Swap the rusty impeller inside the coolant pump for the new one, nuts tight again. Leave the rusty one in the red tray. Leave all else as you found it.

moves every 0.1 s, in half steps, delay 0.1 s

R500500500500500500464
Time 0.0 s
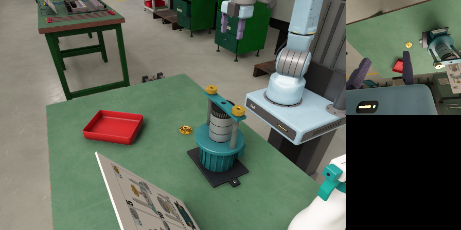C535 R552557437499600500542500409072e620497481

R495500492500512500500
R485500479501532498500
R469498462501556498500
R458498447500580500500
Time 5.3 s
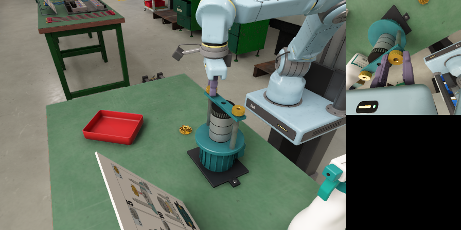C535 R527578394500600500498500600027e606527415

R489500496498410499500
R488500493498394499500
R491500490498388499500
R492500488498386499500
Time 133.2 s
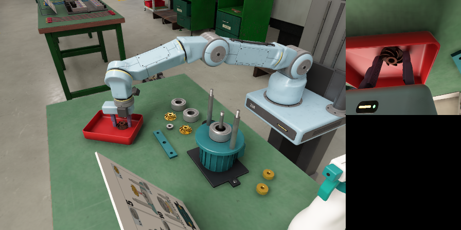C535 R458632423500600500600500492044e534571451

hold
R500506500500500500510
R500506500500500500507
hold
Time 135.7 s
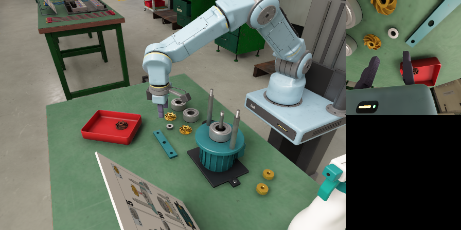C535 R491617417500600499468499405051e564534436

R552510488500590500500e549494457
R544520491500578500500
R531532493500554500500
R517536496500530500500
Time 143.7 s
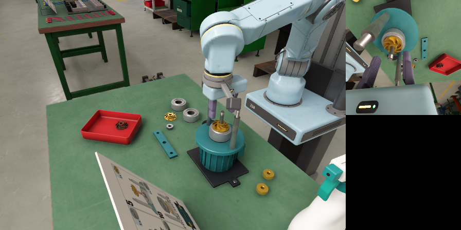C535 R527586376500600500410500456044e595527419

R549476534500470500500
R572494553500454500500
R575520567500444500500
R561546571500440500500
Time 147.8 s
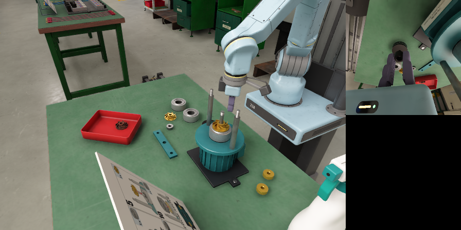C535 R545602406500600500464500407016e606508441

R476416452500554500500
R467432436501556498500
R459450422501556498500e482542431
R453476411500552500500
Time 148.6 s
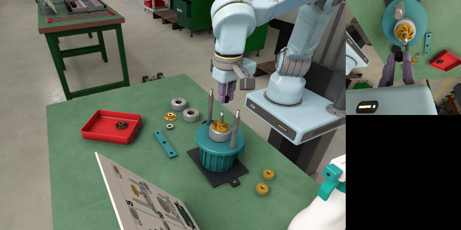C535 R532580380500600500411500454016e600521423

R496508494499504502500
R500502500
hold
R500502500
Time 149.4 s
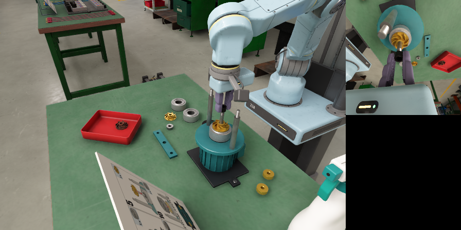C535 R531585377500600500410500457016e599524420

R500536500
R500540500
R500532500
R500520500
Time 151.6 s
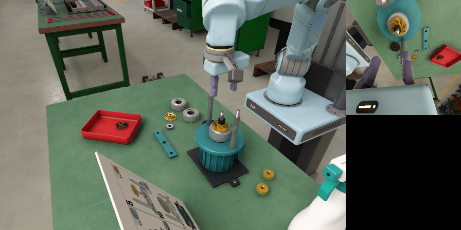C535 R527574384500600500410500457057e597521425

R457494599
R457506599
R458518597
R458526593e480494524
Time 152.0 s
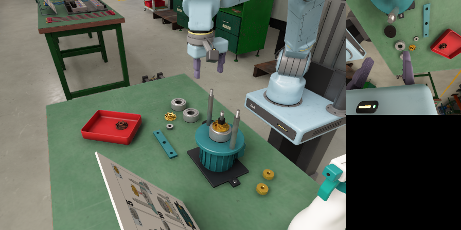C535 R517574406500600500410500457066e594516434

R461536590500500500500e478500519
R462546588
R462556586
R466564577
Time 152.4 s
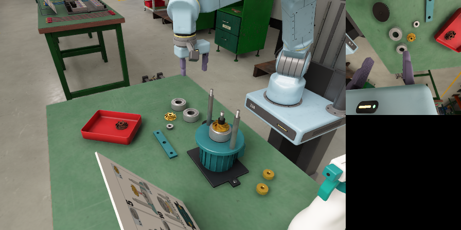C535 R509582426500600500410500457066e588516439

R470574572
R472580568
R474584563
R474584556
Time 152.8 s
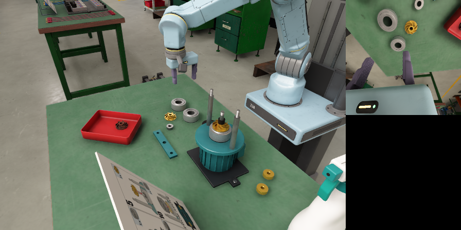C535 R502599441500600500410500457066e580519441

R478590552
R482590540
R491576524
R495556513
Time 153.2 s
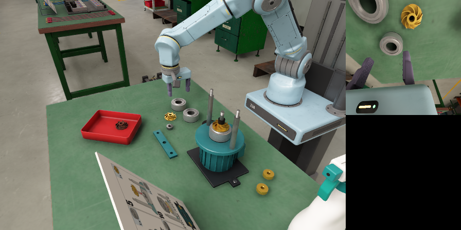C535 R498618451501600500410501457066e569526442

R499528504
hold
hold
hold
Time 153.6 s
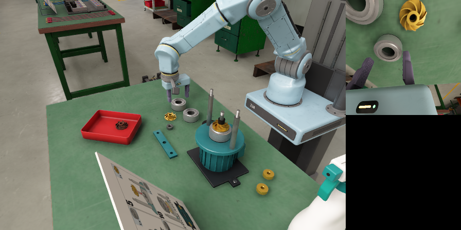C535 R497623452500600500410500457066e565529442

R502518501
R504534501
R504536501
R506524500
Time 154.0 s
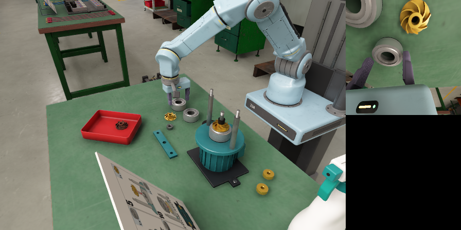C535 R498628452500600500410500457066e564530441

R504514501
hold
R500500500
R500500500500500500460
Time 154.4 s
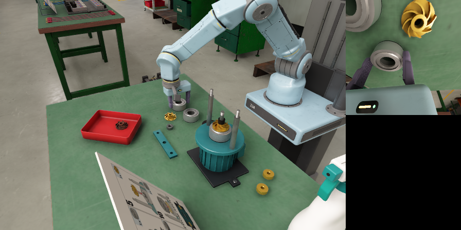C535 R498631452500600500410500457066e563532441

R500500500500500500460
R500500500500500500460
R500500500499500502490
R500500500500500500490
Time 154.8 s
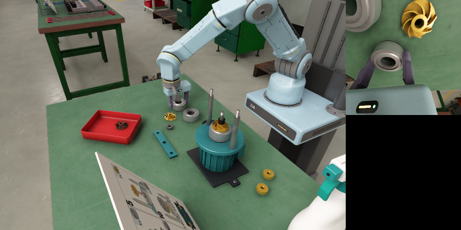C535 R498631452500600500410500457058e563532441

R500500500500500500490
hold
hold
hold
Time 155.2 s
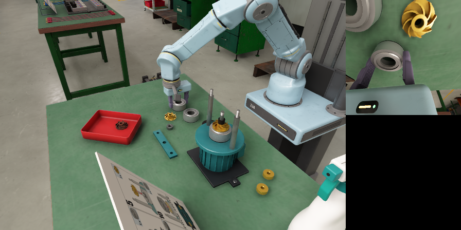C535 R498631452500600500410500457057e563531441

hold
R500478500
R501450498
R507420492e537466504
R513400488e550458504
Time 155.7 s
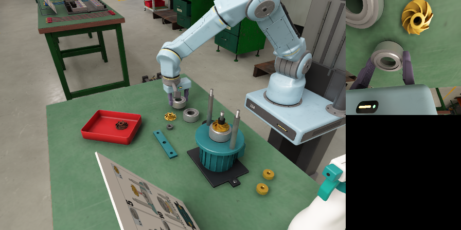C535 R498626452500600500410500457057e565529442

R522392483
R527394480
R528396477
R530398473
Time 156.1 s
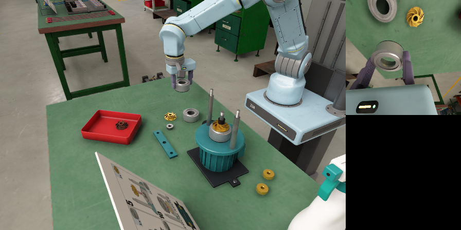C535 R503604449500600500410500457057e577519443

R531400463
R532406450
R533416436
R531430424
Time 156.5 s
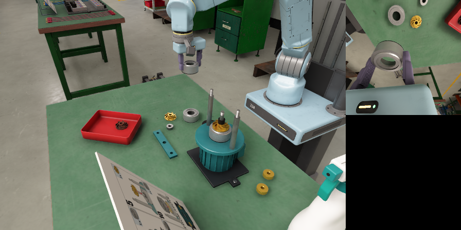C535 R510582441500600500410500457057e589512447

R530444411
R529460404
R525476396
R524488393
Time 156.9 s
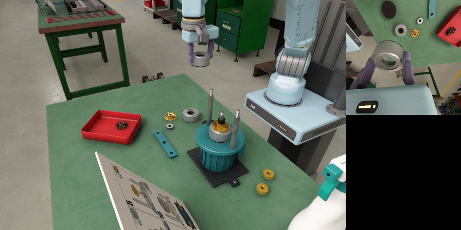C535 R516569422500600500410500457057e595511444

R523496391
R521500390e500532444
R520502392
R521508395
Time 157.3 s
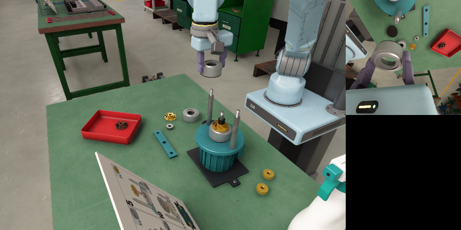C535 R521568399500600500409500458057e595516433

R519526407
R515546422
R509554450
R504550478
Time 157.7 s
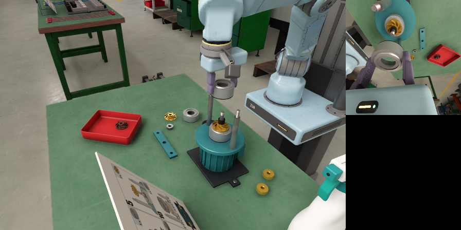C535 R526574378500600500410500457057e594524422

R502530494
hold
hold
hold
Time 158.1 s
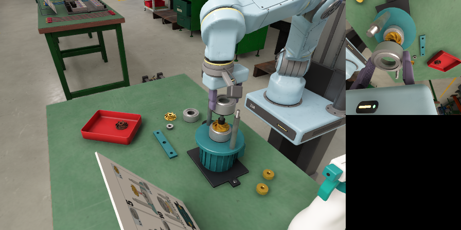C535 R526581375500600500410500457057e595527420

R499514502
R499532502
R499544502501498498500
R502548501
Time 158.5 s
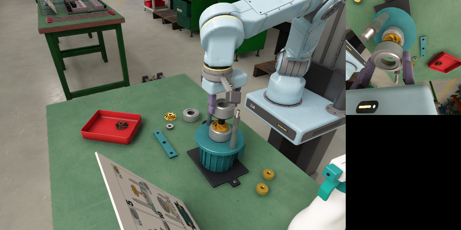C535 R526585375500600500410500457057e595527419

R500548500500500500500
R500544500
R500534500
R502520501
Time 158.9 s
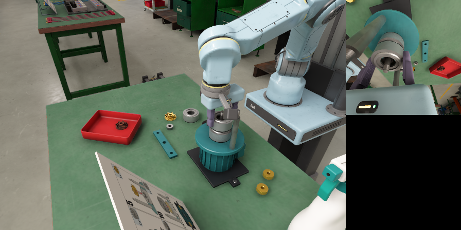C535 R526595375500600500410500457057e595529417

R502508501
hold
hold
R498504499500500500510
R498504499500500500509
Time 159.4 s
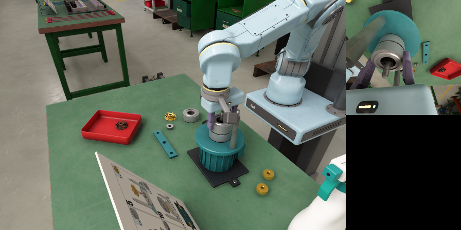C535 R526597375500600500410500457057e595530416

hold
hold
hold
hold
R498482499
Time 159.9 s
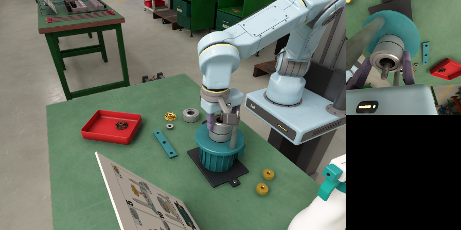C535 R526597375500600500410500457067e594530416

R496462499
R496444499
R497436503500500500485
R491446522
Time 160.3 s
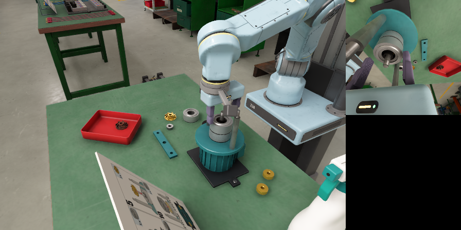C535 R526590375500600500410500457067e594529418

R483464545
R474482573
R466492594e495472536
R462496605e492474538
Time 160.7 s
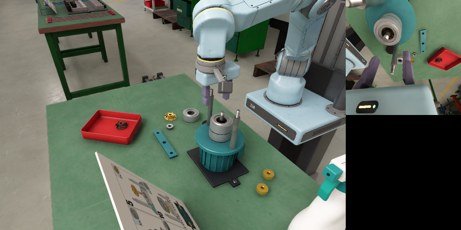C535 R522582384500600500410500457052e593524424

R462500603
R460508604
R459514602
R455528594
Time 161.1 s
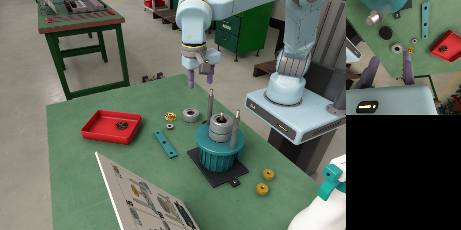C535 R514582407500600500410500457052e590519432

R451542588
R449560577
R450572562
R450586545
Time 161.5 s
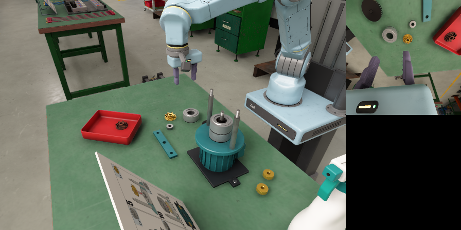C535 R503591426500600500410500457052e581520437

R454594531
R460600521
R471598514
R482584508
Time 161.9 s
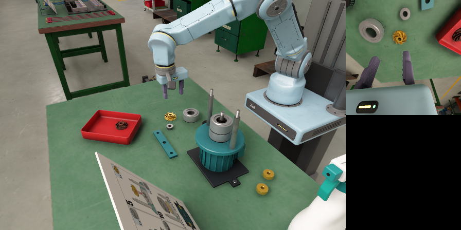C535 R493611434501600500410501457052e569530436

R492560503
R497530501
R500510500
hold
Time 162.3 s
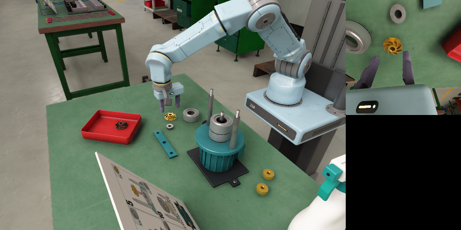C535 R491624435500600500410500457052e563536434

hold
R500510500
R500524500500502500500
R500534500
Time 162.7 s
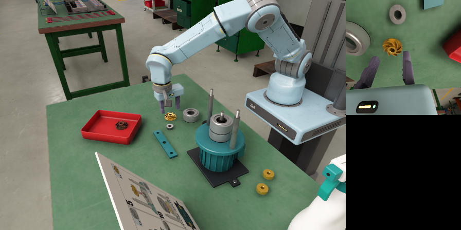C535 R491626435500600500410500457052e563536434

R502534501e494518489
R506528502
R507516503
R506506502
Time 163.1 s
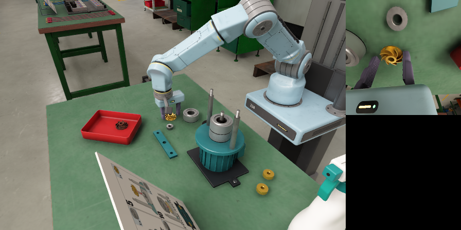C535 R491633435500600500409500458052e561540432

hold
hold
R500500500500500500460
R498500499500500500460
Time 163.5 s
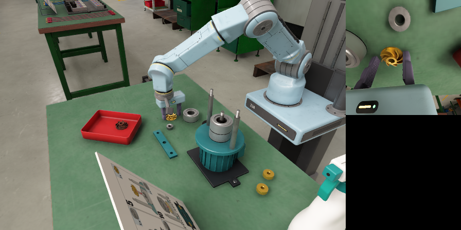C535 R492633435500600500410500457052e561540432

R498500499500500500460
R500500500500500500490
R500500500500500500490
R500500500500500500490
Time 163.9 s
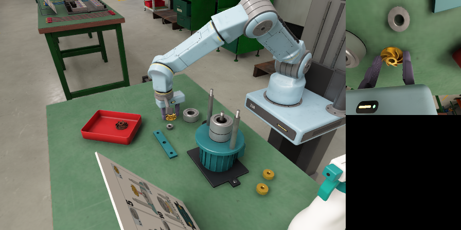C535 R492633435500600500410500457045e561540432

hold
hold
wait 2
R500476500
R501450498
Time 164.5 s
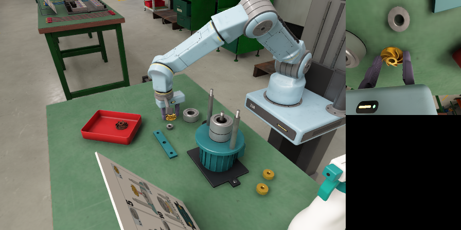C535 R492633435500600500410501457044e561540432

R504420495
R507404488
R511392483
R512394479
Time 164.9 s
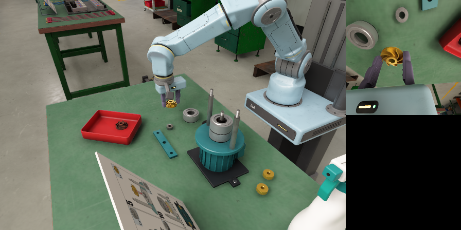C535 R493614433500600500409500458044e567533434

R514394475
R516394470
R521400461
R529408453500498500500
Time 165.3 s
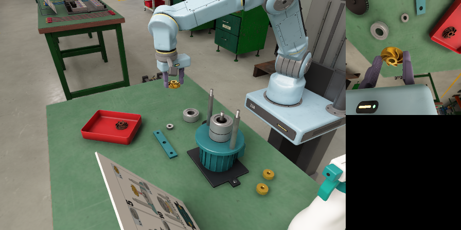C535 R496591428500600500409500458044e574525437

R536420441
R543430429
R547448417
R551462412
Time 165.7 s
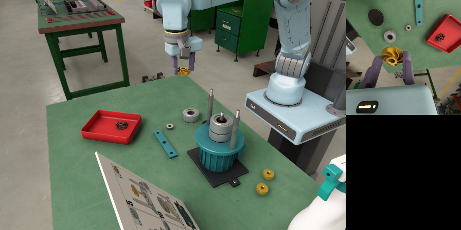C535 R505575414500600500410500457044e582520437

R554480409e534504466
R558492405e535510460
R556500404
R555508408
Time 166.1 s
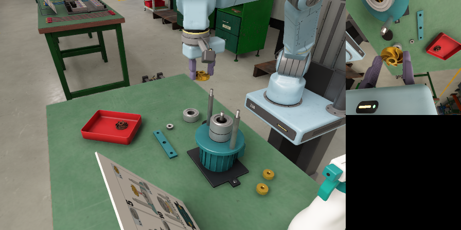C535 R517571394500600500410500457044e590521430

R549528418
R543548429
R525552456
R512548481
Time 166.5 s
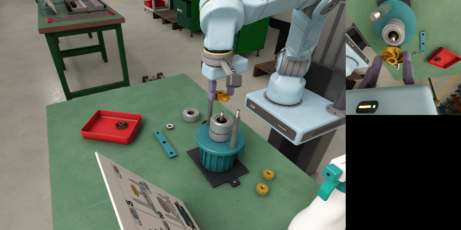C535 R527578377500600500410500457044e595525422

R504528495
R502510501
hold
hold
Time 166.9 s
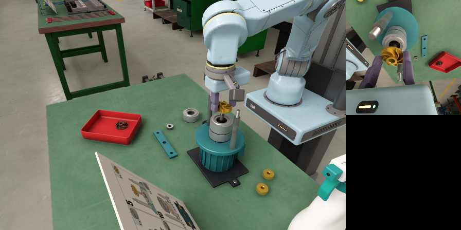C535 R528583376500600500410500457044e596526420

R498508499
R498514499
R500518500
R500518500
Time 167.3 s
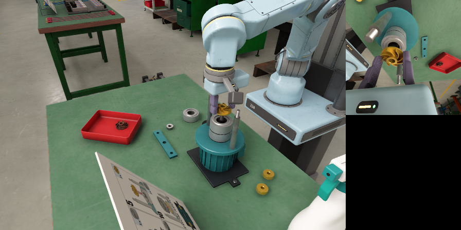C535 R527585375500600500410500457044e596526419

R500524500
R500528500
R500522500
R500516500
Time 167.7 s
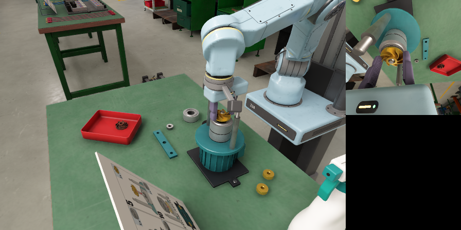C535 R528590375500600500410500457044e596527418

hold
hold
R500502500
hold
R500502500500500500510
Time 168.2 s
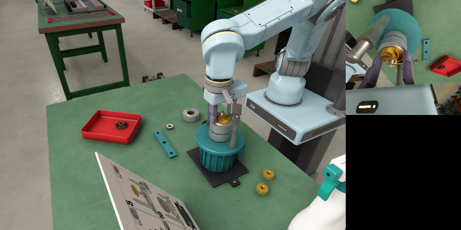C535 R528592376500600500410500457044e596528418

R500502500500500500507
hold
hold
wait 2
R496486499
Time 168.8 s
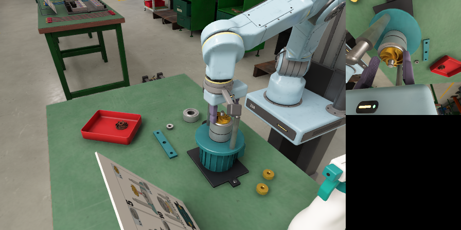C535 R528592376500600500410500457052e596528418

R493468497
R493442502500498500500
R496422511500494500479
R492426531500482500500
